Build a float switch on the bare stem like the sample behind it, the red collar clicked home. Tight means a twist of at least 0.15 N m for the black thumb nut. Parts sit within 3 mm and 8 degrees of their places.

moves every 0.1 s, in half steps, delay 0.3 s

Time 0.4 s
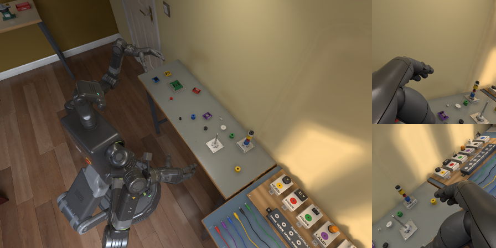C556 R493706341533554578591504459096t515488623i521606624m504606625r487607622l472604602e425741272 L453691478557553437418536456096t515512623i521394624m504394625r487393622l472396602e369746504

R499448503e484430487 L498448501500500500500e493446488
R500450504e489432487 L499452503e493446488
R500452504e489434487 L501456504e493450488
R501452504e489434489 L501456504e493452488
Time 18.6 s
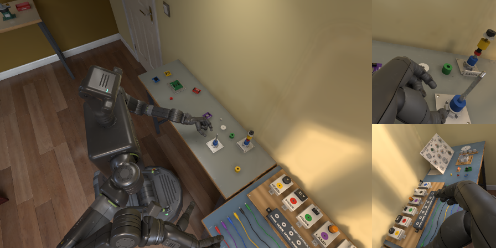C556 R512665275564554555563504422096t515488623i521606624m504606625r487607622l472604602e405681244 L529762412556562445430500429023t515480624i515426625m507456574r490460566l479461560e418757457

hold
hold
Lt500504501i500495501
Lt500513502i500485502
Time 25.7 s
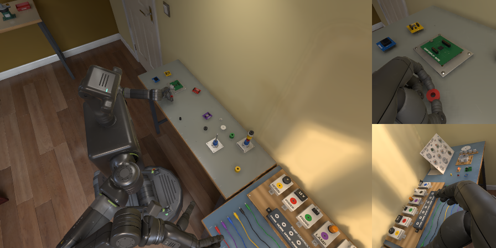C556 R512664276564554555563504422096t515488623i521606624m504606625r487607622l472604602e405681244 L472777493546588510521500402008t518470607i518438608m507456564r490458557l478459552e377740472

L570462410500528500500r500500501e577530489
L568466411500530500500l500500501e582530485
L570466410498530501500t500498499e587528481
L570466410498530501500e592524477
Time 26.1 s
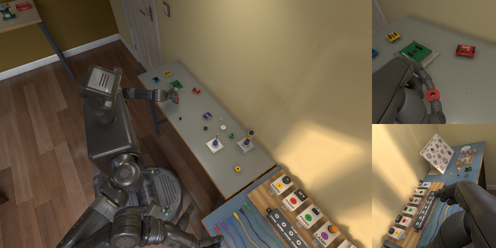C556 R513664275564554555563504422096t515488623i521606624m504606625r487607622l472604602e405681244 L485765476547588501501501400008t518470606i518437608m507455565r490458557l479459552e389743474

L570464410500530500500e595518473
L570466410500530500500e594514471
L571466412497528499500e594508467
L571466412497528499500t500497499i501506498e594504465
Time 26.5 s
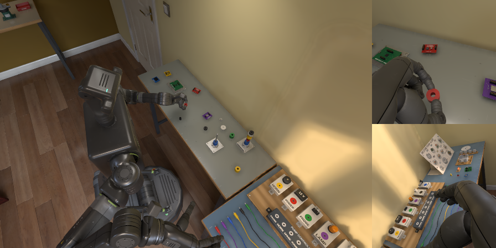C556 R512664275564554555563504422096t515488623i521606624m504606625r487607622l472604602e405681244 L499758457546588491481500402008t518470606i518437608m507455565r490458558l478459553e407749470

L570466410500530500500t499498499i500505498l500500499e592498461
L572468409500530500500e589492458
L572470409500530500500e584488456
L572474409497528499500t500497498i501505498l501500501e579486456
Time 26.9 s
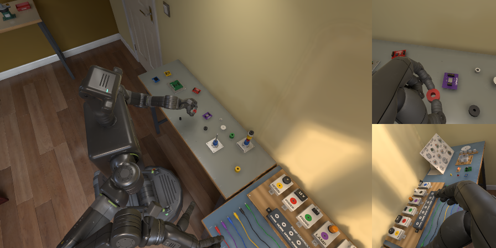C556 R513665275564554555563504422096t515488623i521606624m504606625r487607622l472604602e405681244 L513751439543588482462500407008t518470607i518438608m507455565r490458558l478459553e426751464

L570478410498528501500t500496498l501500500
L570484410498528501500i501506497m500500499r499499499e571472468
L569488413499528498500t499495498i501507497m500500498l500499499e571452489
L560498424499520498500t500494497r500499498e561452497
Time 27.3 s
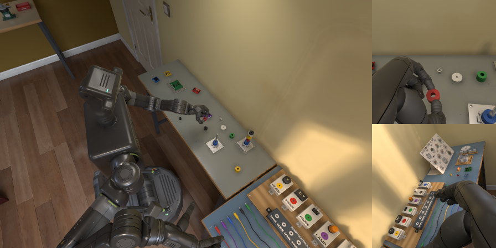C556 R513665275564554555563504422096t515488623i521606624m504606625r487607622l472604602e405681244 L527746420539588474445500417008t518470607i518438608m507455565r490458558l479459552e443749456

L546506443499512498500i502508496e544470485
L531510464
hold
Lt499496498i500506497
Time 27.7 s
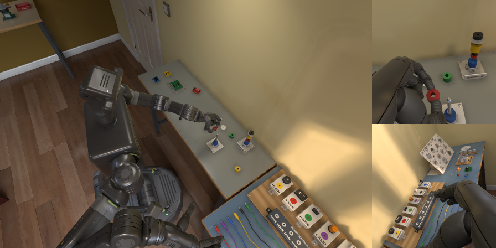C556 R513665275564554555563504422096t515488623i521606624m504606625r487607622l472604602e404681244 L539744403534589469432500427008t518470607i518438608m507455563r490457556l478458551e457741451

L500500504t499498499i500504498
L501500504m500500501r500501501l500501501
Lm500500502r500501502
L501506502
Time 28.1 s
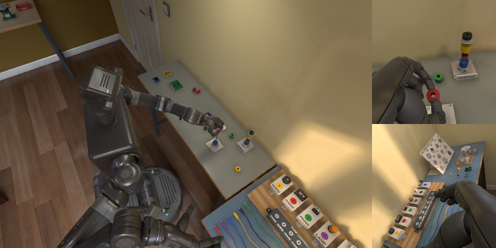C556 R513665275564554555563504422096t515488623i521606624m504606625r487607622l472604602e404681244 L542745399534588468431501428008t518470607i518438608m507455563r490457556l478458551e460740449

L501510502
L500514504
L500514504
L501516504
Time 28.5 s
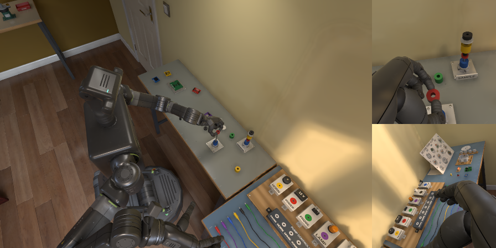C556 R513665275564554555563504422096t515488623i521606624m504606625r487607622l472604602e404681244 L542746399534588468431501428008t518470607i518438608m507455565r490458558l478459552e460740449

L501514502
L501512504
L501512502
L501512504
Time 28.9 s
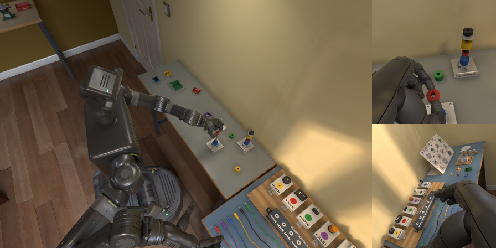C556 R513665275564554555563504422096t515488623i521606624m504606625r487607622l472604602e404681244 L542749400534588468431501428008t518470607i518438608m507455565r490458558l478459552e459741449

L501510502
Lm500501501l501500501
Lt500497498i501505498
L501506504t500496498m500500499r500500499l500500499
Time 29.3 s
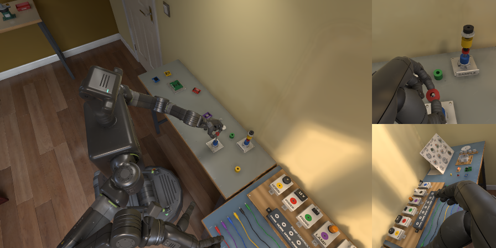C556 R512665275564554555563504422096t515488623i521606624m504606625r487607622l472604602e404681244 L542750400535588468431501428008t518470606i518438608m507455565r490458558l478459552e458742449

Li501506498m500499498
L501500504t500498499i501504499
Ll501500500
Lm500500501r500500501l501500501
